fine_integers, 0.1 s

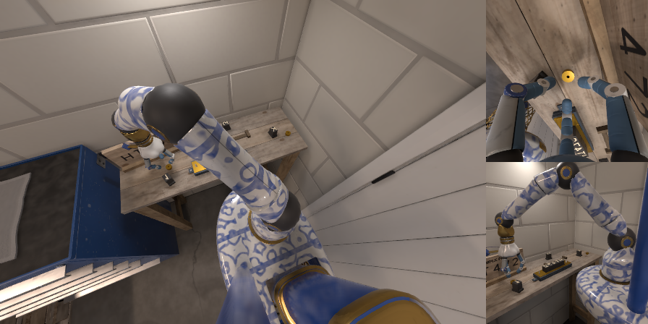R 447 329 68, 0 0 -100, 64 -77 0, 41, tips 0 -29 146, 25 14 147, -25 14 146. Base. Camera 1 128 687, 45 -17 -88, -36 -93 0
44692,32912,6837,29518,10673,-76,4145,0,-2894,14643,2466,1422,14658,-2493,1434,14648,0,0,0

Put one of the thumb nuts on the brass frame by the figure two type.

44755,32798,6310,29515,10680,-71,4192,0,-2899,14700,2494,1451,14669,-2521,1463,14658,-2,-2,1
